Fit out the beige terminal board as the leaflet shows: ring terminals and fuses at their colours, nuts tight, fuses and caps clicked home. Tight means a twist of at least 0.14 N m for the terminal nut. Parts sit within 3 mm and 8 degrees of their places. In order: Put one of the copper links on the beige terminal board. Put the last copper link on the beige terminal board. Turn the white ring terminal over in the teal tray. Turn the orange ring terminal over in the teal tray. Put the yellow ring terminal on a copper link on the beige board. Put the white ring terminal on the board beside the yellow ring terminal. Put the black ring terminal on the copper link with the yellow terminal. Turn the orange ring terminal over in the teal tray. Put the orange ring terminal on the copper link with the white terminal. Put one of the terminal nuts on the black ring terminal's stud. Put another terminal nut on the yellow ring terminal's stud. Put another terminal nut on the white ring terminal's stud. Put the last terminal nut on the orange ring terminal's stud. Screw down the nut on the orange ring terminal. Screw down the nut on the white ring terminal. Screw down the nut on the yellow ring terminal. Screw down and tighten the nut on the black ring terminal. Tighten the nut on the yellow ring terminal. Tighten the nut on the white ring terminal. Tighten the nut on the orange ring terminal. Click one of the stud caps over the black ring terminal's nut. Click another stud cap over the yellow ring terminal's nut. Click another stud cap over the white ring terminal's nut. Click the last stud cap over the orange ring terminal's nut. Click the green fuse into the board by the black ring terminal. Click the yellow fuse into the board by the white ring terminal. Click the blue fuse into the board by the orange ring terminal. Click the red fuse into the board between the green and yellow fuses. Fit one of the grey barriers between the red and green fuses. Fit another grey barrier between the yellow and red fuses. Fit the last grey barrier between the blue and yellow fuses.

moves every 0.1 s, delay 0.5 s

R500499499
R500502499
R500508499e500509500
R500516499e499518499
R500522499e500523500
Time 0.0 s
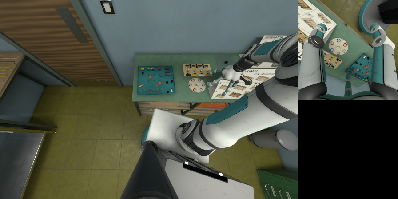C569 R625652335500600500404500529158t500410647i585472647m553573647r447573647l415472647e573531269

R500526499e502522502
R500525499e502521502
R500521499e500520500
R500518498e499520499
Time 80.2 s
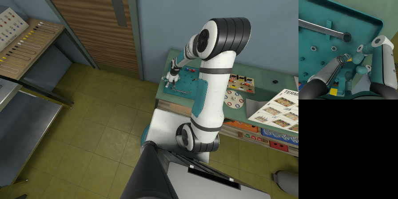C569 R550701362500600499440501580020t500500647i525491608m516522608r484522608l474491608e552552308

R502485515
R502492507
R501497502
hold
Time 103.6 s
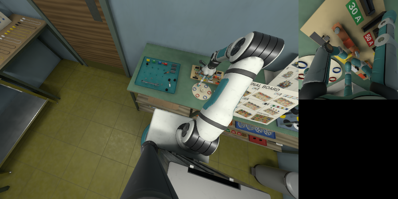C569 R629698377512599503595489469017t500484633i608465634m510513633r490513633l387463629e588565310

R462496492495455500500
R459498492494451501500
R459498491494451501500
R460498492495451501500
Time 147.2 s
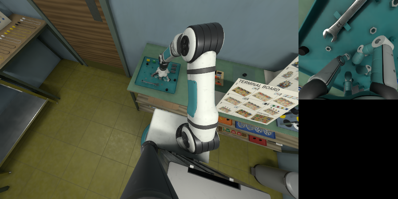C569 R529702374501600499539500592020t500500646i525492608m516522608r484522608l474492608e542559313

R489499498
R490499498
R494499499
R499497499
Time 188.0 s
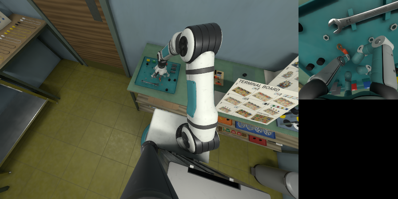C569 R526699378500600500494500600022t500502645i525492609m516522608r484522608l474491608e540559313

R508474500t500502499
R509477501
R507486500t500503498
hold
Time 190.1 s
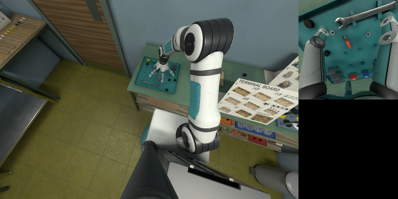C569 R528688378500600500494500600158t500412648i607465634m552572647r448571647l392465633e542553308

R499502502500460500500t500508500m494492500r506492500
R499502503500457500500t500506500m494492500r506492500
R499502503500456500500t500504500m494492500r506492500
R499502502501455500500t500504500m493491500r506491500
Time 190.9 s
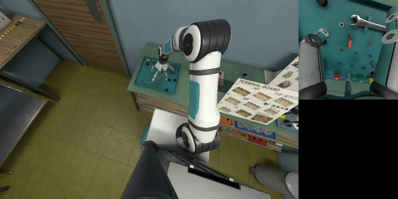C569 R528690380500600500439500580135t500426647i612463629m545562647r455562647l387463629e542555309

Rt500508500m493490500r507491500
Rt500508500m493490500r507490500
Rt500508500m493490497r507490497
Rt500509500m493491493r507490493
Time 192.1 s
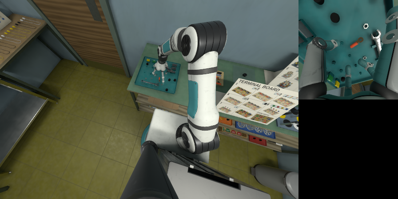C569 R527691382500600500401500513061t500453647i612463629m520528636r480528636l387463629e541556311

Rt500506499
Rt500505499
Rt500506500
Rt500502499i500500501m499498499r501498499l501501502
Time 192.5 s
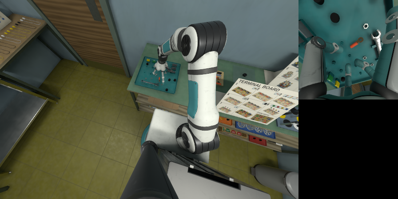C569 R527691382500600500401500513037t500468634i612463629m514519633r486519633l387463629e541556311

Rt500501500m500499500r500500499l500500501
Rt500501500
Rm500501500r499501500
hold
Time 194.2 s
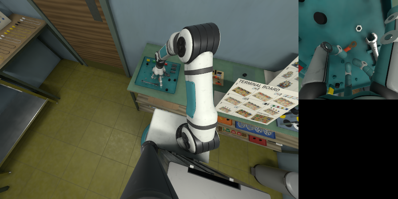C569 R522699376500600500401500512023t500481633i613463629m511516633r489516632l388464630e538559312

R496500500l501500500
R497499500
hold
R500498499
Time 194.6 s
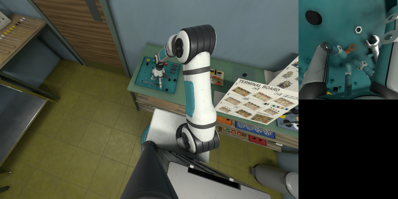C569 R522703376500600500401500512022t500481632i613463629m511516633r489516632l387463629e538561313

R501496499t500499501l498499498
R501494499l498499498
R501492499
R504492500500498501500l496499496
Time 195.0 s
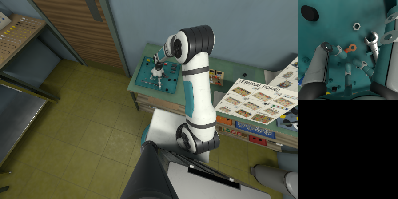C569 R520703376500600500401500512022t500482632i613463629m511516633r489516632l389464631e537561314

R513493502500493501500
R516495503501492500500
R510497502
R503498500500499500500
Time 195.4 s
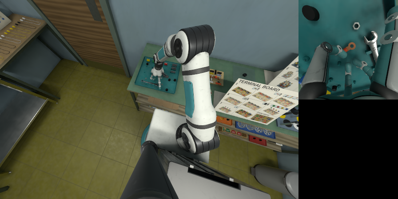C569 R520702376500600500401500512023t500481633i613463629m511516633r489516632l392464633e537560313

hold
hold
R495501496500505499500
R491504494500509499500
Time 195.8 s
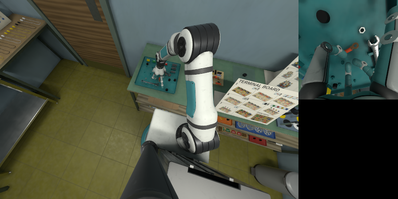C569 R524699377500600500400500505023t500481633i613463629m511516633r489516632l392465633e539559312

R493507495500507500500
R498508497
R500506499
R500503499
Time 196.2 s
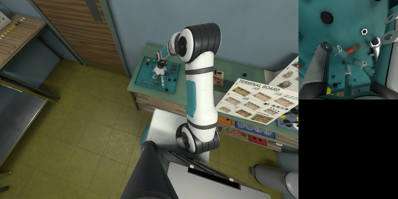C569 R525699378500600500400500504023t500481633i613463629m511516633r489516632l392465633e540559312

R498500499
R497500499
R496500499
R496500499
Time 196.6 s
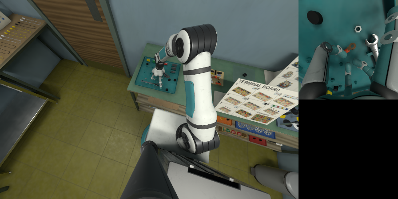C569 R522702376500600500401500513023t500481633i613463629m511516633r489516632l392465633e538560313

hold
hold
R501497499
R501495499
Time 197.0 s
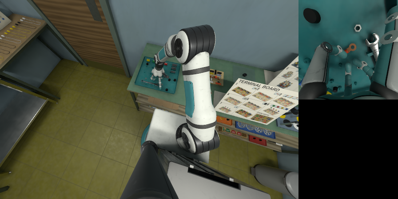C569 R521703376500600500401500513022t500481632i613463629m511516633r489516632l392465633e537561314

R501492499
R502491499500499500500
R510492501500495500500
R516495504500492500500
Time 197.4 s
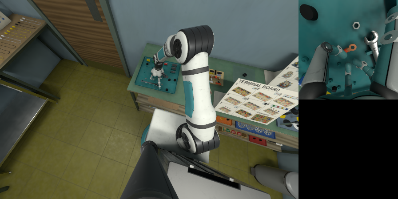C569 R520703376500600500401500512022t500482632i613463629m511516633r489516632l392465633e537561314

R513497503500494500500
hold
R501498499
hold
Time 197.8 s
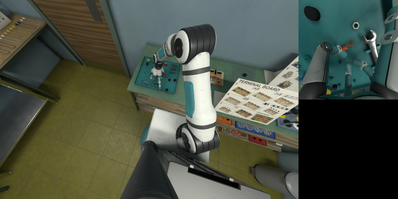C569 R520700376500600500401500512023t500481633i613463629m511516633r489516632l392465633e537560313

R500499499
R496501496501504500500
R491503493501508500500
R493506494501507501500
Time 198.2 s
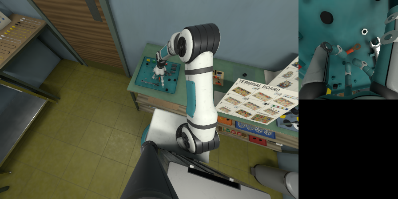C569 R525699378500600500400500504023t500481633i613463629m511516633r489516632l392465633e539559313

R498508497
R501506499500500500500
hold
R498500499
R497500499
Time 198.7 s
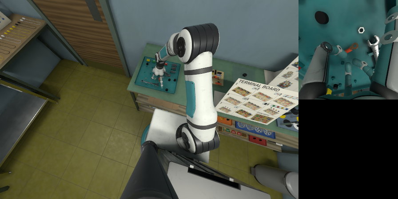C569 R523700376500600500400500510023t500481633i613463629m511516633r489516632l392465633e538559312

R496500499
R496500499
hold
R499499499
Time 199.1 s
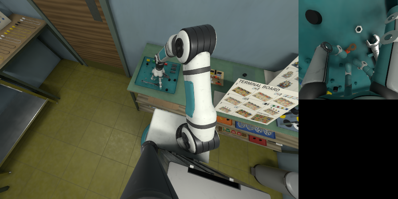C569 R522703376500600501401500512023t500481633i613463629m511516633r489516632l392465633e538561313

R500497499t500500501
R501494499
R501492499
R502491500
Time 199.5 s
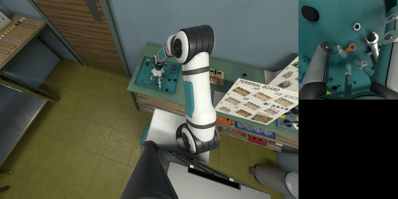C569 R520703376500600501401500512022t500481632i613463629m511516633r489516632l392465633e537561313

R510493502500495500500
R517494504500491500500
R513496503
R505498500500498500500
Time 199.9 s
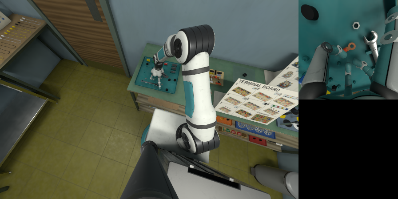C569 R520702376500600501401500512022t500481633i613463629m511516633r489516632l392465633e537560313

hold
hold
R495501496500505500500
R491504493500509500500
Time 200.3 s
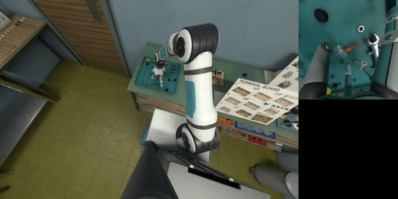C569 R524699377500600500400500505022t500481633i613463629m511516633r489516632l392465633e539559312

R493507494500507500500
R498508497
R500506499
R500503499
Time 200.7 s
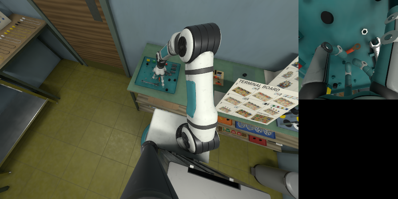C569 R525699378500600500400500503022t500481633i613463629m511516633r489516632l392465633e540559312

R499500499t500499500
R497500500
R496500500
R496500499
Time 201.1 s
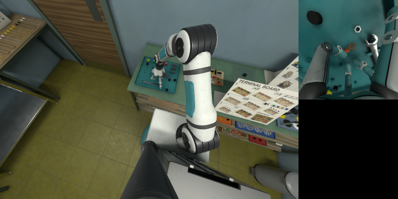C569 R522702376500600500401500512022t500481633i613463629m511516633r489516632l392465633e538560313

R498500499
R499499499
R500497499
R501495499t500498502
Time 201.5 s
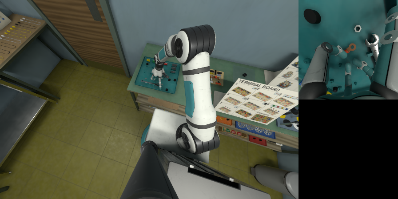C569 R521703376500600500401500512022t500482632i613463629m511516633r489516632l392465633e537561314

R501492499t500499501
R502491499t500501500
R510492501500495501500t500501499
R517494504500491501500
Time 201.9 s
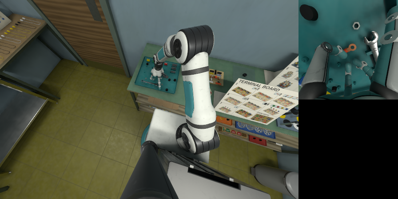C569 R520703376500600500401500512022t500482632i613463629m511516633r489516632l392465633e537561314

R513496503500494500500
R505498501
hold
hold
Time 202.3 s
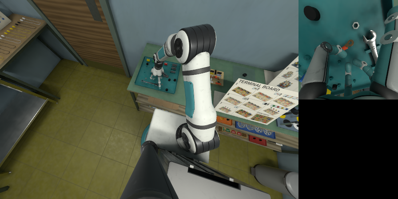C569 R520700376500600500401500512023t500480633i613463629m511516633r489516632l392465633e537560312

R495501495501504500500
R491504493501508500500
R493507494500506500500
R498509497
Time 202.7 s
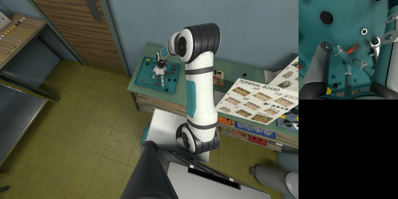C569 R524699378500600500400500504022t500481632i613463629m511516633r489516632l392465633e540559312

R501506499
R501502499
R498500499
R496500499
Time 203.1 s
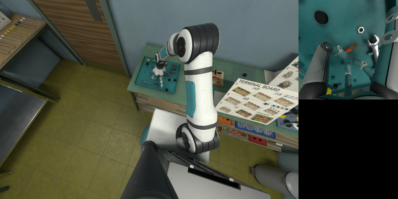C569 R523700377500600501400500510022t500481632i613463629m511516633r489516632l392465633e538559312

R496500499t500499501
R496500499
Rt500499502
R500499499
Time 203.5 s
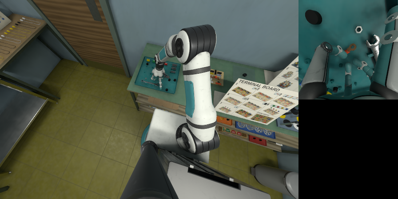C569 R522703376500600500401500512022t500481632i613463629m511516633r489516632l392465633e538561313

R501497499t500498502
R501495499t500498502
R501492499
R502491499t500500499
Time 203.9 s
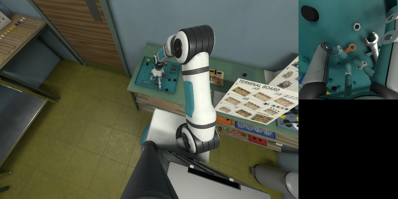C569 R520703376500600500401500512022t500482631i613463629m511516633r489516632l392465633e537561314

R509492501500496500500
R516494504500492500500t500501499
R514496503501493500500
hold
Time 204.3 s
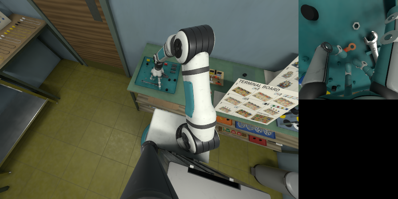C569 R520702376500600500401500512023t500480633i613463629m511516633r489516632l392465633e537561313

R501499499
hold
R500501499
R500506495499501500500
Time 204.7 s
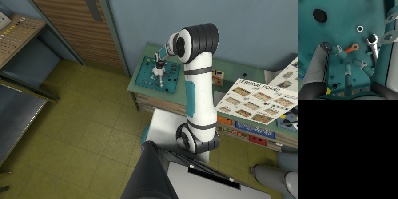C569 R523699377500600500400500506023t500481632i613463629m511516633r489516632l392465633e539559312

R500511492
R500512494
R500509497
R501505499
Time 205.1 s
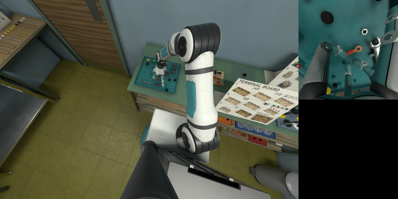C569 R525699378500600501400500503022t500481632i613463629m511516633r489516632l392465633e540559312

R501501499
hold
hold
Rt500503500m498497500r502498500
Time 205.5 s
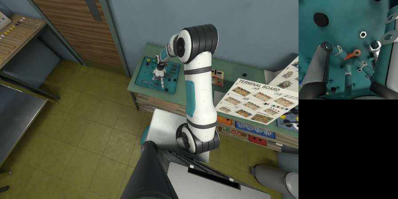C569 R524703376500600500400500504022t500481632i613463629m511516633r489516632l392465633e539561314

Rt500505500m497496500r503496500
Rm497496500
Rt500505500m497496500r503496500
Rt500505500m497496500r503496500
Rt500505500m497495500r503496500
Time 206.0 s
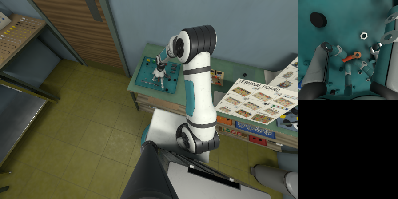C569 R524705376500600500400500504022t500481632i613463629m511516633r489516632l392465633e539562314

Rt500501499m500499499r500500499
Rt500502498i497501503m499498498r501499498l497499498
Ri494502505m499498497l499500499
Rt500502498i494502505l501500501
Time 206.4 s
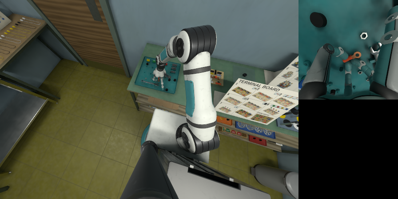C569 R524705376500600500400500504012t500486632i613463629m508512633r491512632l392465633e539562314

Ri494502505l503501502
Ri495502504l504501503
hold
R500495499i496501503l504502503
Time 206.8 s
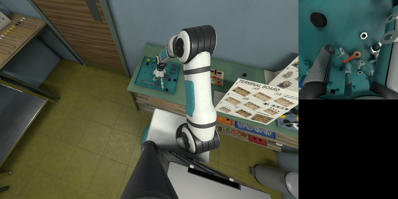C569 R524705376500600500400500504010t500488633i613464629m507510633r492511633l391464633e539562314

R500488499
R501481499
R501475499
R501478499
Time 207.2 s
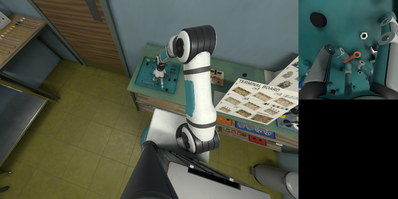C569 R524705376500600500400500504009t500488632i606466635m507510633r492511633l393465634e539562314

R500488499
hold
hold
hold
